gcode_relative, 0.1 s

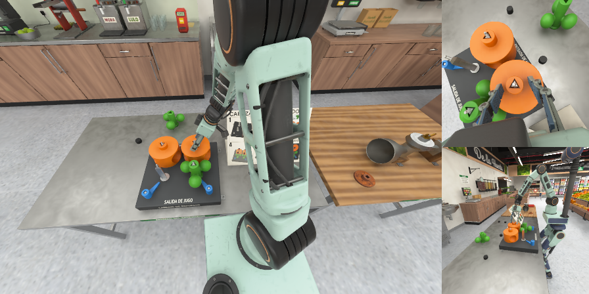R 460 185 116, 15 43 -89, 94 -33 0, 66. Base. Camera -6 125 672, 60 -8 -80, -13 -99 0

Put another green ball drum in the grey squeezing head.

G91 G1 X0.1 Y0.5 Z6.9
